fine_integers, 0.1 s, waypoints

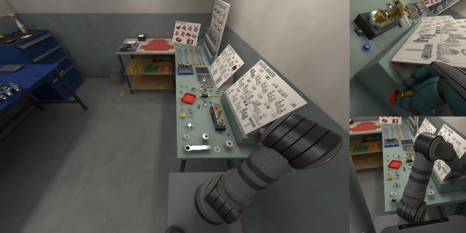R 343 -323 920, -1 -19 -98, 100 -9 0, 4, tips 13 30 104, 20 48 105, 5 46 105. Base. Head 0 50. Camera 16 158 1516, 64 0 -77, 0 -100 0
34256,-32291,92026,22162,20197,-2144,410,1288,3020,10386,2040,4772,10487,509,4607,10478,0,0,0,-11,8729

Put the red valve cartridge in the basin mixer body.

36204,-27708,94756,22110,20368,-2107,0,1291,3613,10190,1929,4305,10354,539,4254,10344,3,-1,-5,-53,8749
